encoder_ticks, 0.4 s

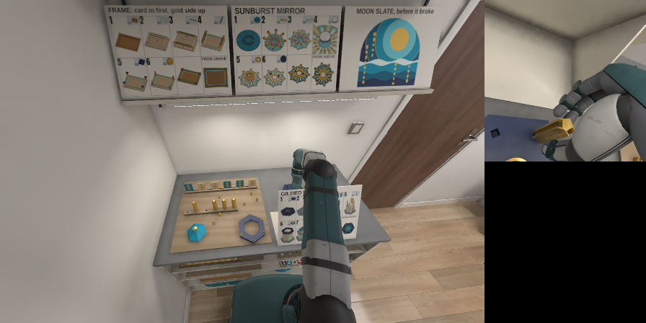R joints 12 68 58 80 -168, 605 -140 923, 15 -16 -98, -91 37 -20, 29, tips 15 25 124, 24 69 125, 6 69 125. Torso joints 748. Base. Camera 23 174 1706, 74 1 -68, 1 -100 0
2186,2818,2712,2957,136,29,15,25,124,24,69,125,6,69,125,748,0,0,2048

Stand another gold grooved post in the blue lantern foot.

2163,2761,2764,2960,147,35,15,22,124,24,73,125,6,72,125,748,0,0,2048
